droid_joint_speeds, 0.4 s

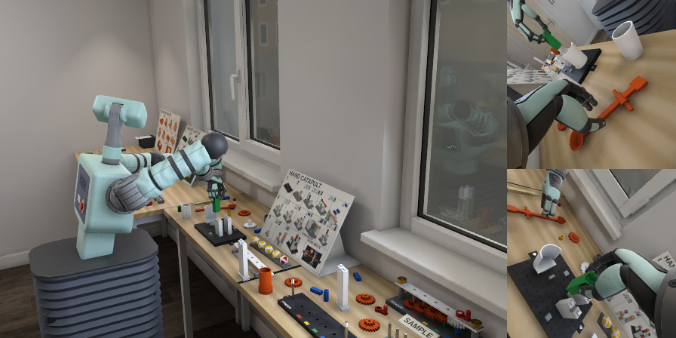R joints 127 46 -101 119 88 -70 113, 479 1 159, -2 0 -100, 96 27 -2, 21, tips 12 23 105, 19 57 104, 3 57 104. L joints 75 54 -56 56 150 -107 -61, 585 270 40, 0 0 -100, 31 95 0, 25, tips 12 -20 104, 18 -58 105, 3 -58 105. Torso joints 168. Base. Camera -231 -1771 816, 43 86 -27, 89 -46 -3

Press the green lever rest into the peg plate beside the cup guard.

[-0.09, -0.60, -0.12, -0.43, 0.02, -0.21, 0.68, 0.92, 0.000, 0.000, 0.000, 0.000, 0.000, 0.000, 0.000, 0.000, 0.000, 0.00, -0.02, 0.00, -0.02, -0.01, 0.00, -0.01, 0.68, 0.000, 0.000, 0.000, 0.000, 0.000, 0.000, 0.000, 0.000, 0.000, 0.004, 0.000, 0.000, 0.000]
